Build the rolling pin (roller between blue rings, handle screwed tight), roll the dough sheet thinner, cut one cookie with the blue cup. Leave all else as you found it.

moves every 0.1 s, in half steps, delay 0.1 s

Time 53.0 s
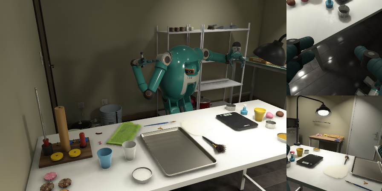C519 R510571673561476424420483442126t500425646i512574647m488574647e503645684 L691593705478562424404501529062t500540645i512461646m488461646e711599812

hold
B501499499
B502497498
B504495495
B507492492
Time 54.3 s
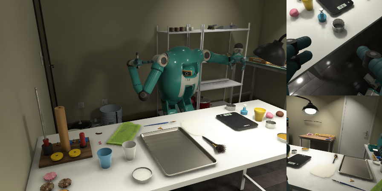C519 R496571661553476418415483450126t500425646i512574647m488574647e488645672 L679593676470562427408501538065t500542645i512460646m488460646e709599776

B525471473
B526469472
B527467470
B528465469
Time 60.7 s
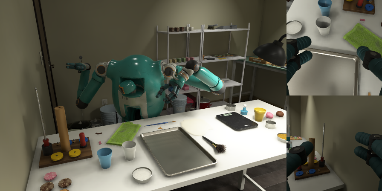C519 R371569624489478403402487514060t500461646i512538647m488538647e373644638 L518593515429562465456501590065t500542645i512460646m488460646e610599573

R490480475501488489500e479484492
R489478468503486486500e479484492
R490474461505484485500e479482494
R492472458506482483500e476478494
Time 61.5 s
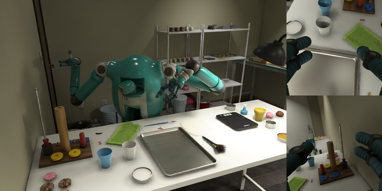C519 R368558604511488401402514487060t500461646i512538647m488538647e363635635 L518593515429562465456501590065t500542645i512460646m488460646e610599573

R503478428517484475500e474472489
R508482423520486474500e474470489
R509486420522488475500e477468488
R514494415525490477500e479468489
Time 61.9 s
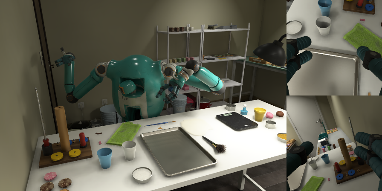C519 R369554589520499402407532480060t500461646i512538647m488538647e357628633 L518593515429562465456501590065t500542645i512460646m488460646e610599573

R518500412528492476500e478468491
R520510412528494476500e479468492
R522518412530498477500e480470490
R523524415531500480500e480468490
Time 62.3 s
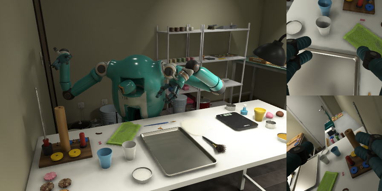C519 R373556570527515405416552484060t500461646i512538647m488538647e352621630 L518593515429562465456501590065t500542645i512460646m488460646e610599573

R524532418530502481500
R524542422531504482500
R524548427531508484500
R521554432530510486500e487472498
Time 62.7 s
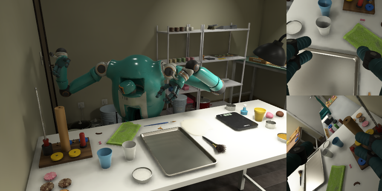C519 R379565550528536411426567503060t500461646i512538647m488538647e349614628 L518593515429562465456501590065t500542645i512460646m488460646e610599573

R517560439529510488500e488472501
R516564447527512491500e489476499
R513566453524514492500e490478497
R509564460524514492500e490478497
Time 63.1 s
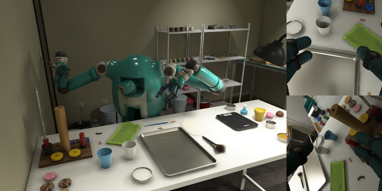C519 R382578539525550417431570521060t500461646i512538647m488538647e346608628 L518593515429562465456501590065t500542645i512460646m488460646e610599573

R505564469523512494500e492480498
R504560475520512497500e494482499
R502556479517512497500e496484500
R499552484514510498500e496486500
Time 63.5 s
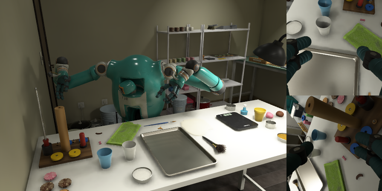C519 R383592532519562424437567539060t500461646i512538647m488538647e345604627 L518593515429562465456501590065t500542645i512460646m488460646e610599573

R497548487513510500500e495488502
R497542492512508499500e497490501
R498528495507506499500e499490502
R497526496507506499500e497494501
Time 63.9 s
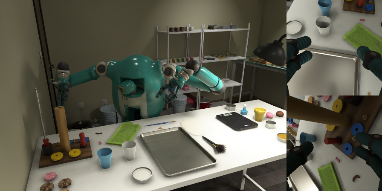C519 R382602530515569429441564550060t500461646i512538647m488538647e344602627 L518593515429561465456501590065t500542645i512460646m488460646e610599573

R498518499504504500500e498496499
hold
R500500500
hold
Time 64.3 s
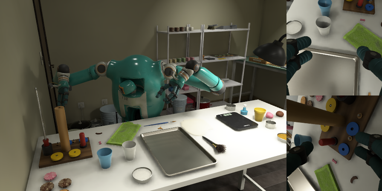C519 R382605529513571430442563553060t500461646i512538647m488538647e344601627 L518593515429562465456501590065t500542645i512460646m488460646e610599573

hold
hold
R510506498503500508500
R521514495503500517500
R533522492503500526500
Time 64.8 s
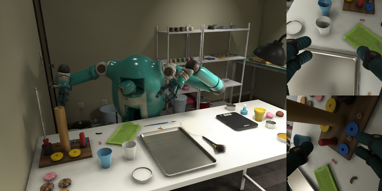C519 R383606529510572431440560553060t500461646i512538647m488538647e344600625 L518593515429562465456501590065t500542645i512460646m488460646e610599573

R540528491504500531500
R543530490507500535500
R546532490506500537500
R546534490506498537500
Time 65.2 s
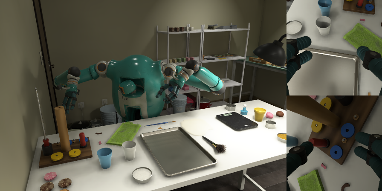C519 R391613527492575434428541555060t500461646i512538647m488538647e346599610 L518593515430562465456501590065t500542645i512460646m488460646e610599573

R546534490506498537500
R547532490504500536500e541498415
R547534490504500536500e541482415
R545534491506500537500e545474415
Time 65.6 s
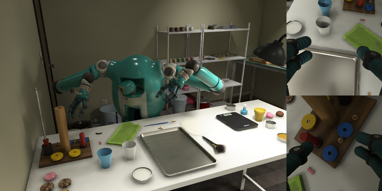C519 R401620525472571436419518556060t500461646i512538647m488538647e355598592 L518593515430562465456501590065t500542645i512460646m488460646e610599573

R545536491506500537500e553476417
R543532490505498534500e557476423
R539532493506498532500e560462427
R531526496505500525500e552450437
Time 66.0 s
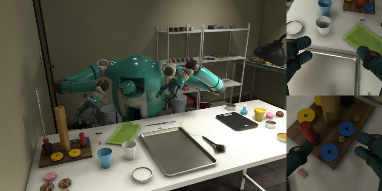C519 R411628523451563439418491556060t500461646i512538647m488538647e367592574 L518593515430562465456501590065t500542645i512460646m488460646e610599573

R521516495503500517500e543450455
R510510498502500510500e523472478
Re507490495
hold
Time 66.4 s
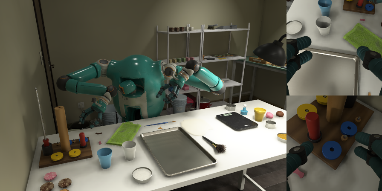C519 R414630522446558440419483556060t500461646i512538647m488538647e373585568 L518593515429562465456501590065t500542645i512460646m488460646e610599573

hold
hold
hold
R494524495t500501500e499490497
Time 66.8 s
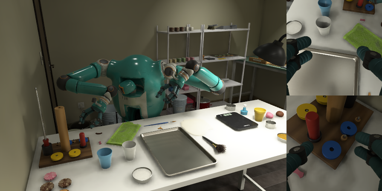C519 R414630522446559440419483556060t500461646i512538647m488538647e373585568 L518593515429562465456501590065t500542645i512460646m488460646e610599573

R487548486e502480496
R481560479e505482494
R481562479e508484493
R485556486e509490491
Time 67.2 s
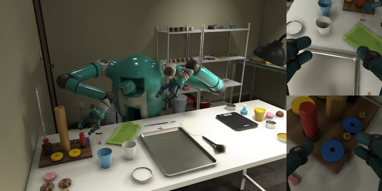C519 R410642518446559440419483557059t500461646i512538647m488538647e374581567 L518593515429562465456501590065t500542645i512460646m488460646e610599573

R490540488e511488492
R493534492e512488490
R494526495e512488490
R497518496e508494493
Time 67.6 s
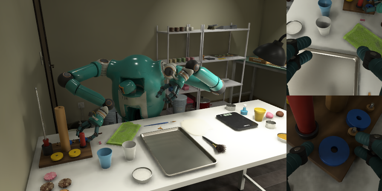C519 R408649516446559439419484556058t500462645i512538647m488538647e377579565 L518593515429562465456501590065t500542645i512460646m488460646e610599573

hold
Rt500505500i500495500m500495500
hold
Ri500495500m500495500
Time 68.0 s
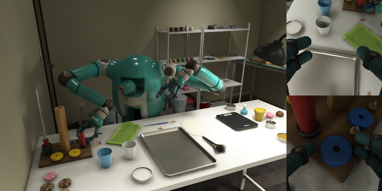C519 R409650516447559439419485556052t500465645i512534647m488534647e377578564 L519593515429562465456501590065t500542645i512460646m488460646e610599573

Rt500504501i500495500m500495500
Rt500504501i500495500m500495500
Rm500495500
Rt500503500m500498500
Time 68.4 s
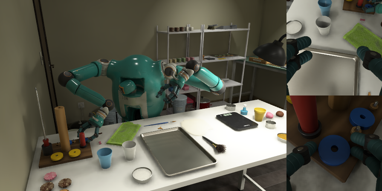C519 R409650516447559439419485556047t500466646i512530647m488530647e377578564 L519593515429562465456501590065t500542645i512460646m488460646e610599573

Rt500509498i500494499m500494499
Rt500516496i500490497m500490497
Rt500518495i500489497m500488497
Rt500516496i500493498m500490497
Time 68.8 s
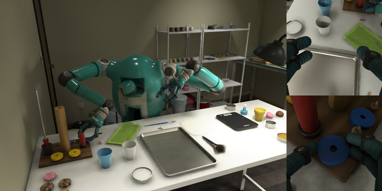C519 R409650515447559439419485556039t500469645i512521645m488529646e377578564 L519593515429562465456501590065t500542645i512460646m488460646e610599573

Rt500514497i500497500m500489498
Rt500511499i500501501m500491499
Rt500508499i500503501m500492499
Rt500506499i500504501m500493499
R493500505t500503500i500505501m500495499
R494486504t500502500i500505501m500496499
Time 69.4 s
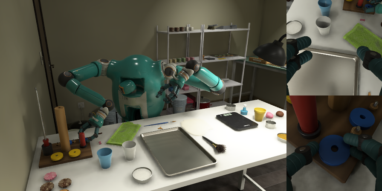C519 R408650516447559439419485556040t500469645i512522645m488530647e377578564 L518593515429562465456501590065t500542645i512460646m488460646e610599573

R496472500i500504501
R500462500
R502454501i500501500m500495499
R500442500t500504499i500499500m500494499
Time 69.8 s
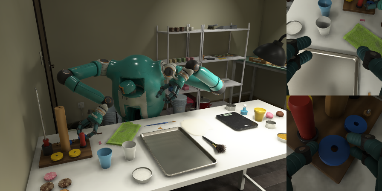C519 R408640516446559440419483556042t500469646i512526646m488530647e376573565 L518593515429561465456501590065t500542645i512460646m488460646e610599573

R496430498502496501500t500505499
R496418495502488501500m500493499
R494408495500480500500
R492402494500478500500m500494499e463426551
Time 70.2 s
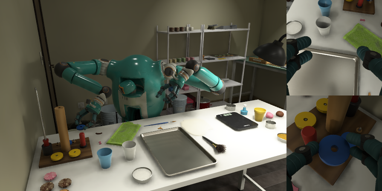C519 R407621515453559435413483547041t500469645i512525646m488530647e370560571 L518593515429561465456501590065t500542645i512460646m488460646e610599573

R490400493500478500500e464428558
R488400489500478500500t500504499m500495499e463438564
R485400486500476500500i500501500e463448569
R480400481500474500500t500503499m500496499e462456575
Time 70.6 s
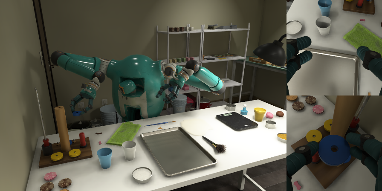C519 R405602513463559428407483533041t500469645i512525646m488530647e362546585 L518593515429561465456501590065t500542645i512460646m488460646e610599573

R476402477501472498500e463468578
R472402472501470498500m500494499e468474576
R467412468500470500500t500505500i500499500m500493499e473482567
R462414460500468500500t500506499i500498499m500492498
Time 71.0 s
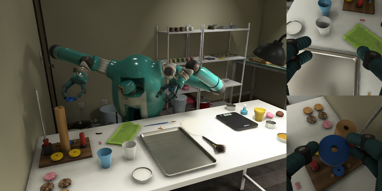C519 R399580507481559422402484512041t500469645i512525646m488530647e355540601 L518593515429561465456501590065t500542645i512460646m488460646e610599573

R454422454500466500500t500507499
R448426449500464500500t500506499m500493499
R440440441500464500500t500505499m500494499
R437450434497464501500t500504500i500501501
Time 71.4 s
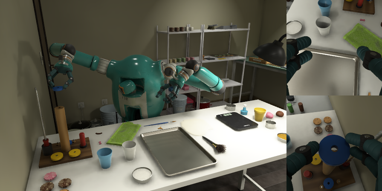C519 R389564496502560420402484486040t500470645i512524645m488531647e353540607 L518593515429561465456501590065t500542645i512460646m488460646e610599573

R435464433499464502500t500503499m500495499
R437474434500468500500i500502501
R446484443498474499500t500502499
R459492457499480502500m500496499
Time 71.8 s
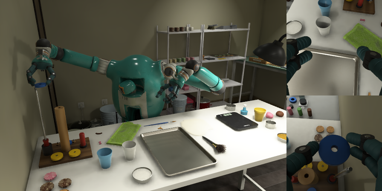C519 R375557481522559422409484462041t500469645i512525646m488530647e355545598 L518593515430562465456501590065t500542645i512460646m488460646e610599573

R473494473499488502500t500503500m500494499
Rt500505499i500499500m500493499
R496500498t500506499i500498500
hold
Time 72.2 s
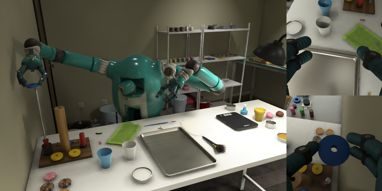C519 R372556478525559423411484458041t500469645i512525646m488530647e357546593 L518593515429562465456501590065t500542645i512460646m488460646e610599573

Rt500505499m500494499
Rt500503499i500501500m500495499
R500500504t500502500i500502500m500496499
R495502522i500503500
R490504537
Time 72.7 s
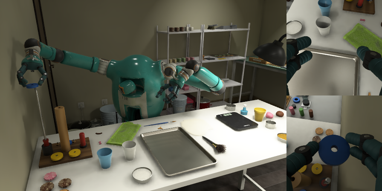C519 R372557479525559423411483459041t500469645i512525646m488530647e355546595 L518593515429562465456501590065t500542645i512460646m488460646e610599573

R486506545t500503499i500501500m500495499e479496545
R490510542500498500500t500504499i500499500m500494499
R494514529t500505499i500498500
R496520512t500506499m500493499
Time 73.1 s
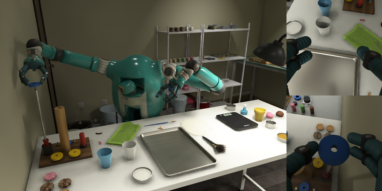C519 R370559489525559423411483458042t500469645i512525646m488530647e351546604 L518593515429561465456501590065t500542645i512460646m488460646e610599573

R499520502i500498500
R501518498t500505499i500499500m500494499
R500518500t500504499i500501500m500495499
R500518500t500503499
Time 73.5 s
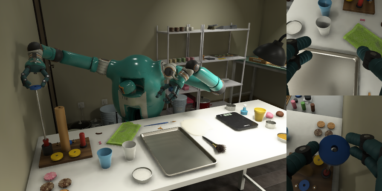C519 R370563489525559423411483458040t500470645i512524646m488530647e350548605 L518593515429562465456501590065t500542645i512460646m488460646e610599573

R500518500t500502499i500502500m500496499
R500518500t500502500
R500518500t500503500m500494499
R499518502t500505500i500498500m500492499
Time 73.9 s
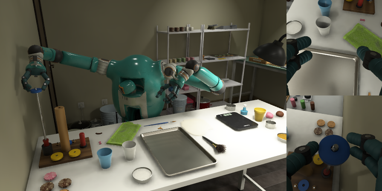C519 R370567489525559423411483458042t500469645i512526646m488530647e350549606 L518593515429562465456501590065t500542645i512460646m488460646e610599573

R499524502t500506499
R500532500m500493499
R500540500t500504499i500500499m500495499
R500544500t500503499i500501500m500496499
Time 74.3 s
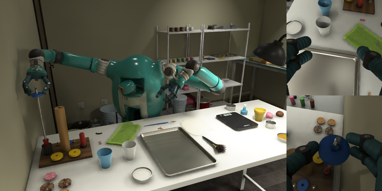C519 R370574489525559423411483458040t500469646i512524646m488530647e349551607 L518593515429562465456501590065t500542645i512460646m488460646e610599573

R500552500t500502499i500502500
R500562500i500502501
R500578500t500502500e495516502
R499588502t500504500i500499500m500494499
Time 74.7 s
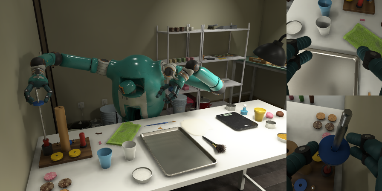C519 R370586489525559423411483458042t500469645i512526646m488530647e347555607 L518593515429562465456501590065t500542645i512460646m488460646e610599573

R501590503t500506499m500493499
R499592502
R500592500t500504499m500495499
R500590500t500503499i500501500
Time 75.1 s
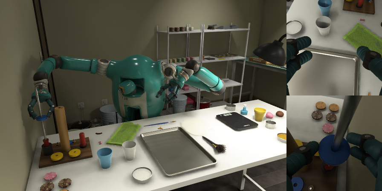C519 R370606489525559423411483458041t500470646i512525646m488530647e346562606 L518593515429562465456501590065t500542645i512460646m488460646e610599573

R501582503m500496499
R501572503t500502499
R500556500t500502500e503518490
R500542500t500503500i500499500m500493499e503512490
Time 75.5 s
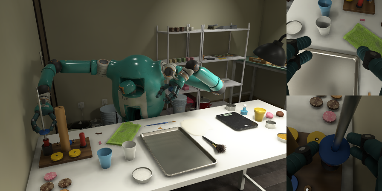C519 R370623489525559423411483458041t500469645i512525646m488531647e346568604 L518593515429562465456501590065t500542645i512460646m488460646e610599573

R500530500t500505500i500498500m500492499
R499532502t500504499m500494499
R500514500t500501500i500501500m500498500
Rt500498500i500502500m500501500
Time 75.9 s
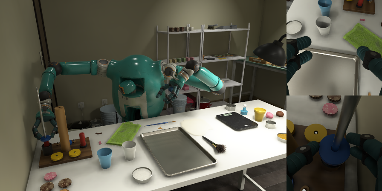C519 R370629489525559423411483458041t500470646i512524646m488531647e346570603 L518593515429562465456501590065t500542645i512460646m488460646e610599573

Rt500497500i500504500m500502500
Rt500496500i500505500m500503500
R500500500t500495500i500505500m500504500
Rt500494500i500510501m500506500
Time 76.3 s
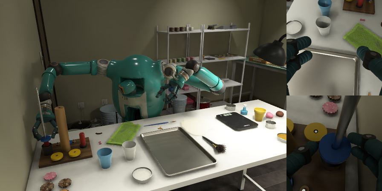C519 R370630489525559423411483458047t500466646i512528646m488533647e346570603 L518593515429562465456501590065t500542645i512460646m488460646e610599573

Rt500496500m500504500
hold
Ri500503500
hold
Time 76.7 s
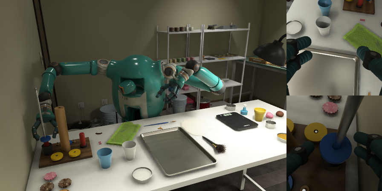C519 R370630489525559423411483458058t500462646i512537647m488537647e346570603 L518593515429562465456501590065t500542645i512460646m488460646e610599573

R500500500
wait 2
R495488513
R490472529
R487460538
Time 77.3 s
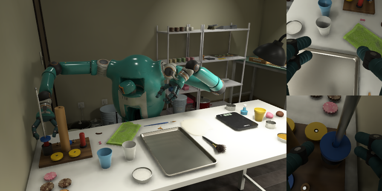C519 R368626493525559423411483458058t500462646i512537647m488538647e345568606 L518593515429562465456501590065t500542645i512460646m488460646e610599573

R487458543t500496500i500504500m500503500
R492454547499500497500
R501454546500502496500
R529456540499506488500
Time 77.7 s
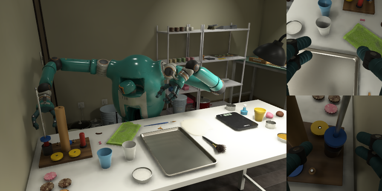C519 R367617502525558423410484459064t500459646i512541647m488540647e343562618 L518593515429562465456501590065t500542645i512460646m488460646e610599573

R559458534496510482500m500501500
R566462529494512481500
R560468524496510482500
R546476519498508486500
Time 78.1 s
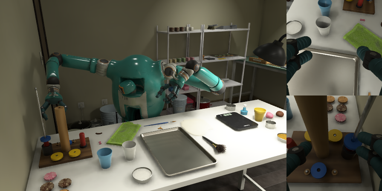C519 R380609509526552419406495466065t500458646i512541647m488540647e343557624 L518593515429561465456501590065t500542645i512460646m488460646e610599573

R533482515499506488500
R519490507499504493500
hold
hold
